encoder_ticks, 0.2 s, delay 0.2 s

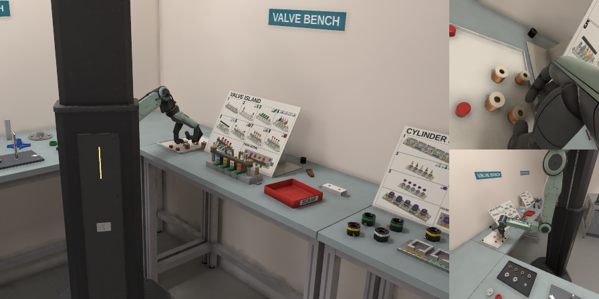R joints 42 -2 107 -27 -81 48, 369 -365 28, 0 0 -100, -2 -100 0, 20, tips 22 29 129, 23 83 130, 7 52 90, -13 48 80. Torso joints 697. Base. Camera -1638 -73 666, 93 -21 -31, -22 -98 3
2523,2027,3270,1736,1131,2591,20,22,29,129,23,83,130,7,52,90,-13,48,80,697,0,0,2048

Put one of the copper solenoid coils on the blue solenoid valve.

2520,2025,3249,1734,1151,2604,20,22,29,129,23,83,131,7,52,90,-13,48,80,697,0,0,2048
